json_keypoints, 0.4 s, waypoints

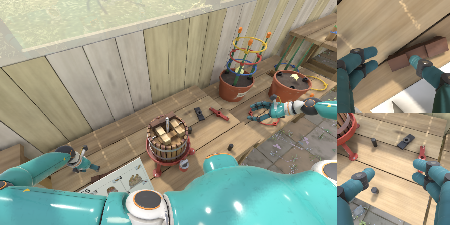R 453 -305 274, 50 59 -64, 76 -64 1, 57, tips 0 -38 145, 12 37 147, -12 36 146. L 344 555 96, 14 -4 -99, -26 -97 0, 48, tips 0 33 145, 12 -32 146, -12 -32 146. Base. Camera -28 188 905, 65 -8 -75, -13 -99 -1
{"right": {"points": [392.3, -375.0, 350.7, 423.1, -279.8, 273.9, 482.3, -329.7, 274.8], "thumb": [0.0, -38.0, 145.0], "index": [11.5, 36.5, 146.6], "middle": [-11.5, 36.4, 146.4]}, "left": {"points": [327.7, 560.1, 214.7, 335.4, 522.5, 96.0, 353.1, 588.3, 95.9], "thumb": [0.0, 33.0, 145.3], "index": [11.5, -32.3, 146.2], "middle": [-11.5, -32.2, 146.1]}, "base": [0.0, 0.0, 0.000]}

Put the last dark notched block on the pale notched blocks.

{"right": {"points": [392.4, -375.2, 351.0, 422.5, -279.9, 274.0, 482.2, -329.9, 274.8], "thumb": [0.0, -37.8, 145.1], "index": [11.5, 36.2, 146.6], "middle": [-11.5, 36.8, 146.4]}, "left": {"points": [325.6, 557.8, 215.8, 307.9, 527.7, 96.0, 356.7, 576.1, 96.3], "thumb": [0.0, 33.9, 145.4], "index": [11.5, -32.7, 146.3], "middle": [-11.5, -32.6, 146.2]}, "base": [0.0, -0.1, 0.000]}
